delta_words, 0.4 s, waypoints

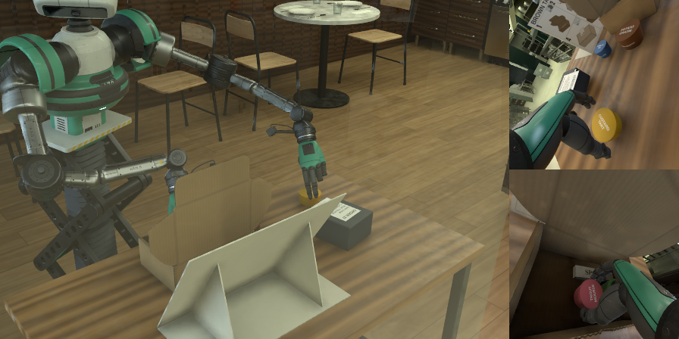R -160 845 1271, 0 100 -1, 25 -1 -97, 58, tips 15 10 125, 23 83 125, 6 83 125, -10 40 66, -22 39 60. L 177 834 1574, 20 98 1, -4 0 100, 87, tips 15 4 125, 24 -99 126, 7 -98 125, -10 -40 66, -21 -39 59. Base. Camera 888, 0 44 90, 100 0 0

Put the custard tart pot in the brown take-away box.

R right 0t500500500i500500500m500499500r500500500l500500500 L right 1 down 28 away 1 tipaway 0 close 4t501498500i500501499m500504500r500500499l500500500 B500500500
